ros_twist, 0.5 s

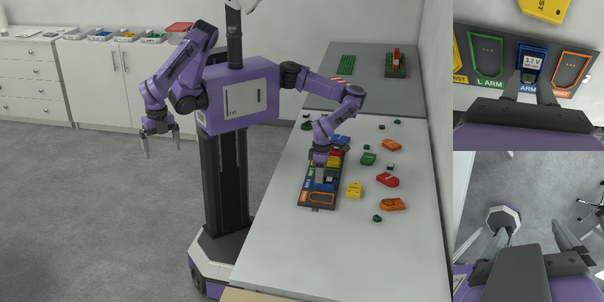R 372 -444 1068, 0 0 -100, 0 -100 0, 94. L 471 130 830, 0 0 -100, 71 -70 0, 35. Base. Camera 1660 -811 1778, -79 37 -48, 45 89 -5

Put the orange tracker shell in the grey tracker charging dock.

right_twist: {linear: {x: 0.000, y: 0.000, z: 0.000}, angular: {x: 0.00, y: 0.00, z: 0.00}}
right_gripper: {position: 0.094}
left_twist: {linear: {x: 0.000, y: -0.001, z: 0.071}, angular: {x: 0.00, y: 0.00, z: 0.00}}
left_gripper: {position: 0.035}
cmd_vel: {linear: {x: 0.000, y: 0.000}, angular: {z: 0.000}}
